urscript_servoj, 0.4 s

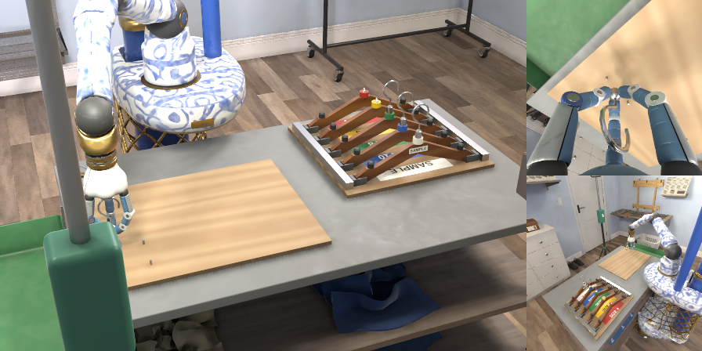R joints 39 58 23 71 -23 56 -125, 582 -254 68, 0 0 -100, -39 92 0, 11, tips 0 -13 146, 13 7 146, -11 6 146. Torso joints 480. Base. Camera 1873 -360 921, -82 28 -51, 33 94 -2
servoj([0.6786, 1.0079, 0.4050, 1.2308, -0.4087, 0.9830, -2.1881])
rq_move(235)
set_thumb([0.000, -0.013, 0.146])
set_index([0.013, 0.007, 0.146])
set_middle([-0.011, 0.006, 0.146])
set_torso([0.480])
set_base([0.000, 0.000, 0.0000])

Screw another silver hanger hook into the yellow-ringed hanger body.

servoj([0.6166, 0.8259, 0.4138, 1.5520, -0.3978, 0.8527, -2.0270])
rq_move(255)
set_thumb([0.000, -0.005, 0.142])
set_index([0.003, 0.002, 0.141])
set_middle([-0.001, 0.001, 0.140])
set_base([0.000, 0.000, 0.0001])
